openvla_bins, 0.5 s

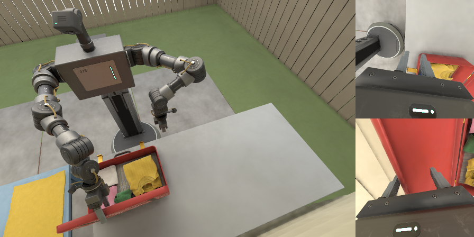R -296 379 716, 22 92 31, -24 -26 94, 77. L -92 61 1112, 3 57 82, 23 79 -56, 30. Base. Camera 1146, -3 -57 -82

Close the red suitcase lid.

120 104 132 133 126 129 149 128 128 128 128 128 128 70 128 128 128
